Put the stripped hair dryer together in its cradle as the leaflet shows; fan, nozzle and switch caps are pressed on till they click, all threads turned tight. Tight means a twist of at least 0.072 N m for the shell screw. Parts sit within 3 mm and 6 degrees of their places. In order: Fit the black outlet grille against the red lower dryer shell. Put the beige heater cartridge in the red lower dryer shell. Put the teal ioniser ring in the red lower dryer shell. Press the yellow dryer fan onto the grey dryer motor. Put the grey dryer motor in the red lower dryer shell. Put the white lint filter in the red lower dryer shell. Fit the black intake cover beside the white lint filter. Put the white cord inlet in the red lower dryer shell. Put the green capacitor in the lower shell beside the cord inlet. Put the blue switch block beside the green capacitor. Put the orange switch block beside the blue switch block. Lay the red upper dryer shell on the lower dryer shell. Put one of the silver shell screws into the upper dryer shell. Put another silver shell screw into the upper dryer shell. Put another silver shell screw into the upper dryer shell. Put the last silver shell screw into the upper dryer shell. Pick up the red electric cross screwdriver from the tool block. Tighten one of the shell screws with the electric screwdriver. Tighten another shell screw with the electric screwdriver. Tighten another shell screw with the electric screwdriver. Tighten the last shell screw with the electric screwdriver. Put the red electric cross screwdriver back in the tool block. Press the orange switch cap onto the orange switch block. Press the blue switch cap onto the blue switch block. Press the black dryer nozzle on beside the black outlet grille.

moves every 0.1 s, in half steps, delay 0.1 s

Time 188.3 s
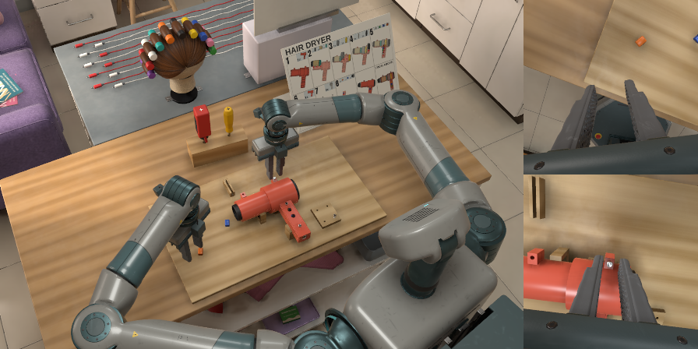C554 R519852504500600500590500544021e605790513 L462836428500600500554500584038e428779351

R621478434
R631492426
R636500422
R636512422e599508505
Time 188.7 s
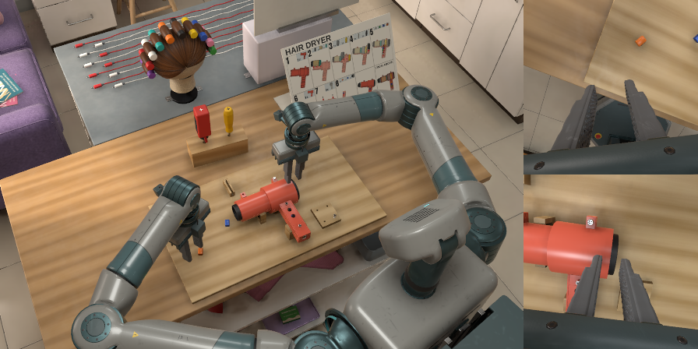C554 R536848494499600501590501543024e620790515 L462836428500600500554500584038e428779351

R634526423e598514501
R625544428e592524497
R609558436e585534495
R579564453
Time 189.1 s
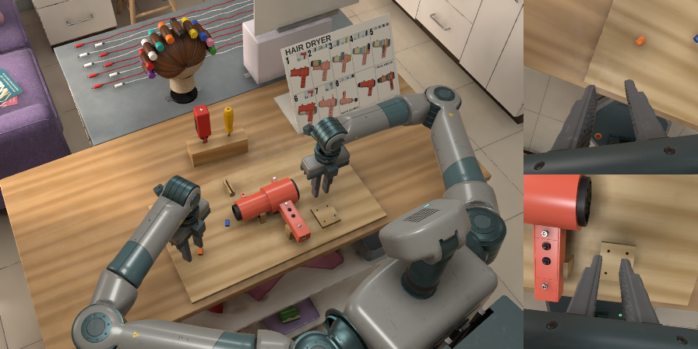C554 R555852483499600501590500543024e635793516 L462836428500600500554500584038e428779351

R547560471
R523542486
R509524495
hold
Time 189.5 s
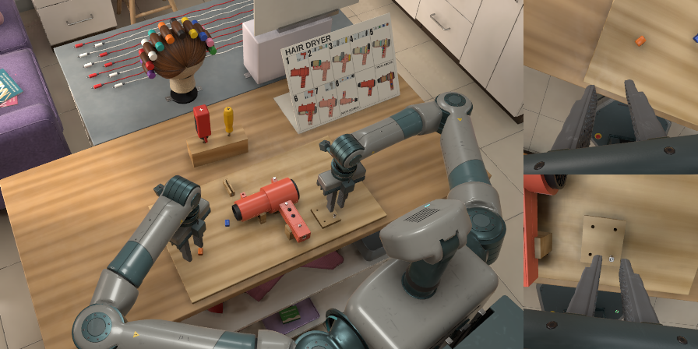C554 R563861479499600501590500543024e640797515 L462836428500600500554500584038e428779351

hold
hold
hold
R501518497
R501538497499498498500
